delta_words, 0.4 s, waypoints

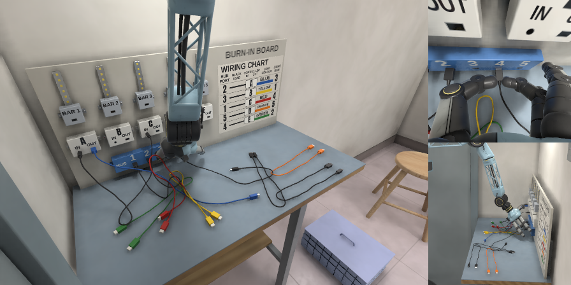R -156 447 677, -24 72 65, 90 -9 43, 8, tips 0 -16 159, 30 95 176, 0 15 162, -30 94 176. Camera 505, -2 51 86, 100 3 0

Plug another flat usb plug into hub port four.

R left 5 away 10 tipaway 0 close 8t500523483i500500500m500463471r500499500
